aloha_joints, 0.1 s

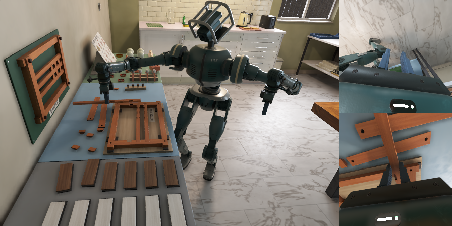R joints 77 50 -60 61 -107 106 61, 541 -444 85, -6 -1 -100, -82 -57 5, 20. L joints -39 74 63 131 95 -115 -64, 260 418 131, 0 0 -100, 100 -5 0, 28. Torso joints 253. Base. Camera 1453 401 712, -78 -37 -50, -45 89 5
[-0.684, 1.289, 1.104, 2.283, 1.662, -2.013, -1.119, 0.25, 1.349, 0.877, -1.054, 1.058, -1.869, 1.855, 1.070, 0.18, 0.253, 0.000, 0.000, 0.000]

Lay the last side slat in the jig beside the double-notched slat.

[-0.684, 1.289, 1.105, 2.283, 1.662, -2.013, -1.119, 0.25, 1.355, 0.849, -1.068, 1.087, -1.867, 1.858, 0.969, 0.00, 0.253, 0.000, 0.000, 0.000]
